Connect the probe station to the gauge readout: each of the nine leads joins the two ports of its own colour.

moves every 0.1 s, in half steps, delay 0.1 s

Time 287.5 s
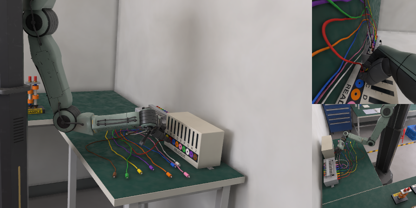C515 R525652671571559538453500588000t522545648i522570650m508554576r486552567e417624633

R528498505
hold
R522500504
R513500504
R506500503
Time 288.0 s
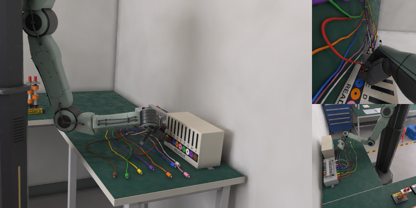C515 R526652671571560538453500588000t523546648i522571650m508554576r486552567e418623633

R500502500
R496502499
hold
R496500501t502525490i505474489
Rt501518493i503481492m500500499r500500499
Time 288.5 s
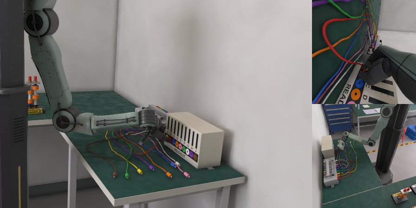C515 R525652671572559537454500589000t521545648i522570650m508554576r486552567e416624633

Rt501515495i503484494
Rt501519493i503481493
Rt502523491i504478491
R498500500t501513496i502488496
R498498500t500501500i500499500
R496496499t500499500i500501500
R494492497
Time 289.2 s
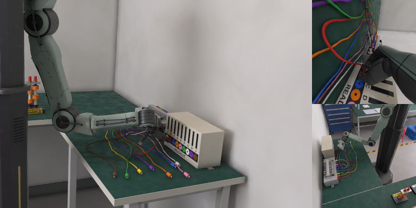C515 R525652671572559537454500589001t521543649i521571650m508554575r486552566e416624633

R489484494t500500499i500501499
R478474488t500499500i500501500
R468466476500506500500t500496500i500503500m500500502r500499501
R460462459500516500500t499495500m500497505r500498506
R457464442502530498500m500498508r500499508
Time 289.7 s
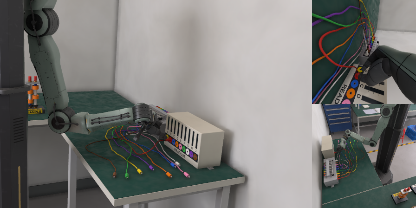C515 R519645667573559535457500590004t521540648i521574650m508554576r486551567e412625633

R461470429502544498500t499498500i499501500m500497507r500500508
R467478421502552498500m500501508r500499506
R469484420503554496500m500501506r500498505
R471488418501556496500
R472492416501556496500m500501503
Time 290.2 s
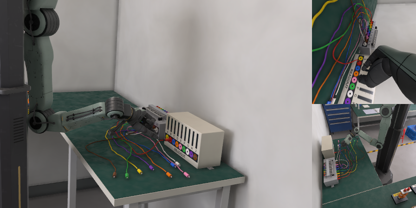C515 R509638645582557502499498600007t520537648i521575650m508552588r487549578e389628635

R474498416501556496500r500500501
R473506418501556496500
R473512418499556496500
R475516419499556496500
R479522423499552496500
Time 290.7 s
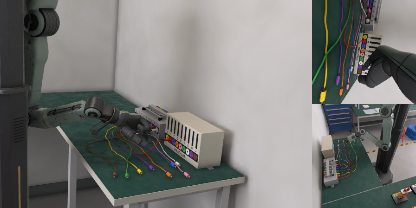C515 R501639620573555461549496587008t520537648i521575650m508553590r487549580e370626642

R482528430497548495500
R485536443496538497500
R488546461498526498500
R494548479498516498500
R497540491
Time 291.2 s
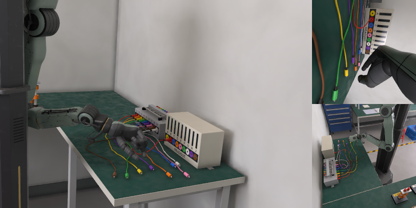C515 R496649604557554438576495565008t520537648i521575650m508553590r487549580e362624645

R498526498
R498512498
hold
R500502500500502500500
hold
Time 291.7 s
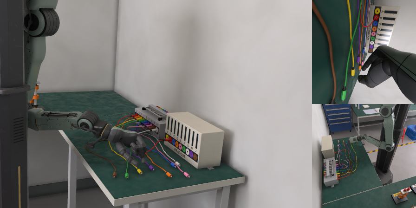C515 R496653603556553436577495564008t520537648i521575650m508553590r487549580e361624645

hold
hold
R500514500500498500500
R500530500
R500532500
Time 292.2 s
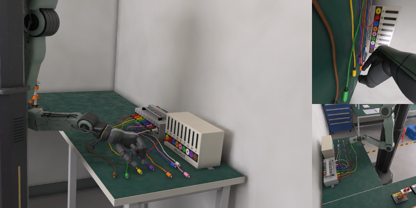C515 R496655603556553436577495564008t520537648i521575650m508553590r487549580e361624645

R500526500
R500520500
R500514500
R500508500
hold
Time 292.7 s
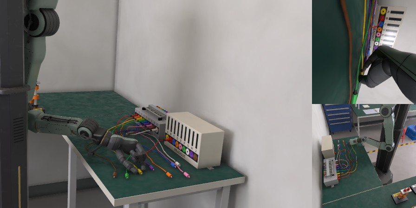C515 R496661603556553436577495564008t519537648i521575650m508553590r487549580e361624645

hold
Rt501500501
hold
Rt501504500i500496500
Rt501505500
Rt501506500i500496500
Ri501495500
Rt501505498i501494498m500500499r500500499
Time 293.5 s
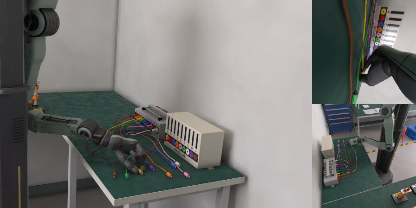C515 R496661603556553436577495564002t518541649i521573650m508553590r487549580e361624645

Rt502511496i502488496m500499496r500500496
Rt503516494i503483494
R500498500t502515495i503484495m500500496r500500496
R500480500m500500496r500500497
R504458503t502512497i502488496m500500496r500500497
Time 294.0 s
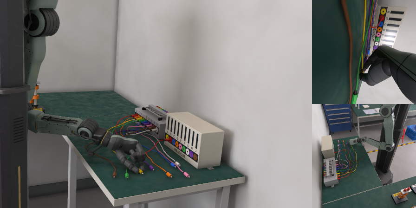C515 R496661603556553436577495564000t519544648i522570650m508552586r487549576e361624645

R513442516502500498500t502507498i501493498m500500496r500501497
R525434531504500499500t502506498i500495498m500500496r500501497
R542426550507502497500m500500496r500501497
R556420566509502493500m500500497r500501497
R562418577510502491500m500501497
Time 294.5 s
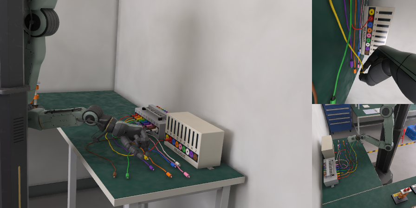C515 R502645610557554438577492563000t519543648i522570650m508553579r486550571e364625641

R563416580510500491500i501494498r500501498
R563414582511500494500r500501499
R565418582511502494500i501495499
R569434583509500493500i501494498
R569452581509500493500i501495498
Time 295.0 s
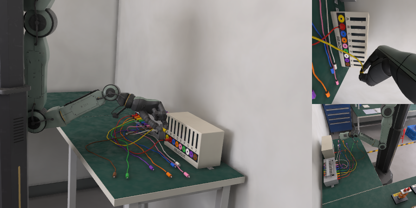C515 R519622632559556441578481560000t519543648i522570650m508554576r486551568e386628636

R565472574509500493500i501494498
R556488564507500495500t502509498i501492498
R544500550505498497500t502511497i501490497
R532506536503498496500t502512496i501489496
R521514522t502514496i502487496
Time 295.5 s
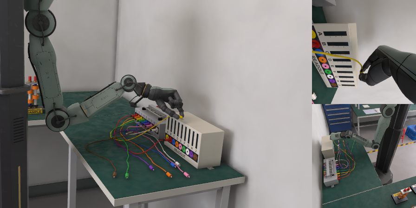C515 R536615651561557445577474558000t519543648i522570650m508554576r486551568e405626641

R510520512t502512496i502489496
R503514505t502507498i501494498m500501499r500501499
Rt502506499i501495499
R500500498502500500500t502506498
hold
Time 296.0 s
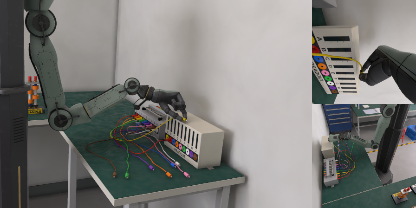C515 R539619655562556445576473559000t519543648i522570650m508554575r486552567e407626642

R500500500t502507498i501493498m500500501
hold
hold
R502506500t501506498i500495498r500499501
R504512501t501505499i500496499m500499501r500499502
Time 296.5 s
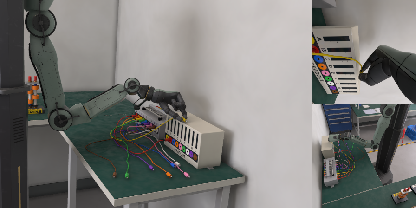C515 R539619655562557446577473558000t519543648i522570650m508554576r486552567e407626642

R504514503t501504499i500497499m500499503r500499503
R502514502m500499504r500499503
R502512502m500499504r500499503
R502512502t502503499
hold
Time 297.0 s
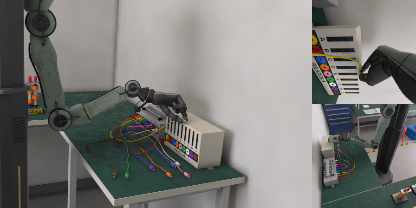C515 R540621655562556445576472558000t518543648i521571650m508553580r487550571e406626642

hold
hold
hold
R498498498t503511497i502489497m500500501r500499502
R496492497t504521493i504479492r500500501
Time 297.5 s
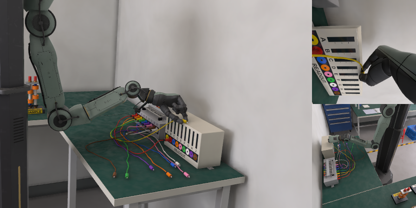C515 R540622655562556445576472558000t519543648i521571650m508552581r487550572e406626642

R491484494t504527490i505473489m500501498r500500498
R483480491500498500500t503520493i503480493m500500496
R469484491498490502500t502514496i502486496r500501497
R457490493495480505500i502486495m500500497r500501497
R450496498493470507500t502516495i502484494m500501498
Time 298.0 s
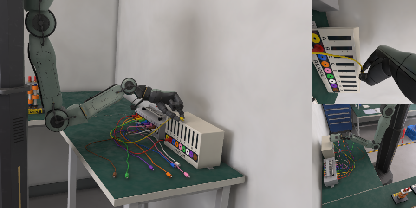C515 R535618654564557448573474563000t519543648i522570650m509553578r486551570e404627640

R447500501493462507500t503520493i503481493m500501498r500501498
R448508505492458509500t504523491i504479491
R454514508490456509500t504526490i504476490
R461522514489454506500t504529488i505473488
R470536523487452506500t505532486i506470486
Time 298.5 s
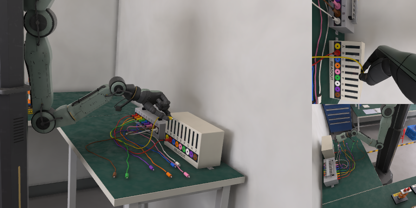C515 R522620656576558470546485587000t519544648i521569650m509554576r486552567e392628636

R477548530487448506500
R482556535485444506500
R484556536485444504500
R484556534486444502500
R484554532486446500500
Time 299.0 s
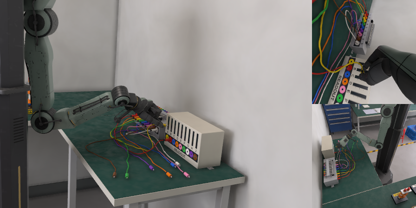C515 R516634666581558502498499600000t519544648i522569650m509554576r486552567e392628636

R487552530486452500500
R493548527488458500500
R508548524492466499500
R519548517494476499500
R520538512496484499500t505527489i505473488
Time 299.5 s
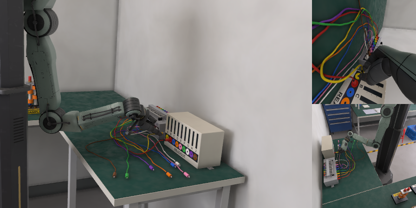C515 R515648675577558527460510591000t519544648i522569650m509554576r486552567e401627635

R515522507498492500500t505529488i505472487
R508510503498496500500t505528489i505473488
Rt504520493i502480492m500501499r500500499
Rt504514496i501487495
R498500500
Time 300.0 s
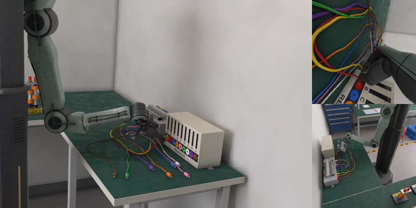C515 R518652676575558531454513588000t518544648i522569650m509554575r486552567e407626635

Rt504515495
Rr500500501
R502500500
R506500503
R507500505
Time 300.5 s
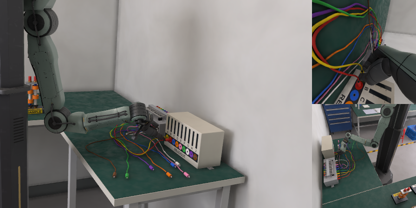C515 R518652676575558531454513588000t519543649i522570650m509555575r486552567e407626635

R508500503
R508500503
R508500503
R508500503t503518493i503483493m500499501
Rt503522492i503479492
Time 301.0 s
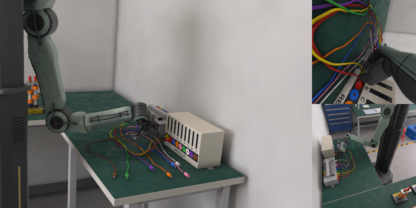C515 R519652677575558531454512588000t520543648i522569650m509555575r486552567e408626635

R506498503t503525490i503476490
Rt503528489i504474489
Rt504532486i506470486
Ri506469486
R508500503
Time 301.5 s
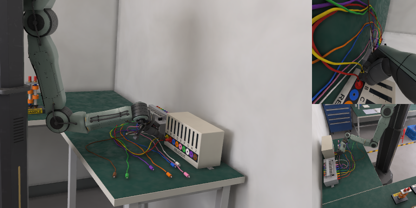C515 R519652677575558531454512588000t520544648i522569650m509554576r486552567e408626636

R513498504
R517498505500500500500
R517498505
R519498505
R523498506
